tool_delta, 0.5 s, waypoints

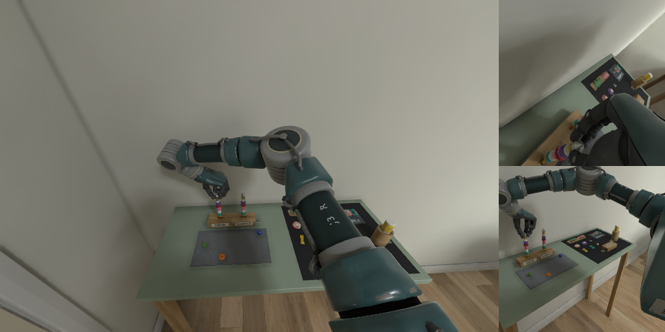R -120 419 469, 1 100 0, 94 -1 34, 8, tips 15 33 124, 23 55 125, 6 56 125, -10 43 56, -22 41 51. Base. Camera 573, 0 53 85, 100 0 0

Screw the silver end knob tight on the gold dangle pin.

R500500500500500500505t500497500i500502500m500503500r500500500l500500500 B500500500
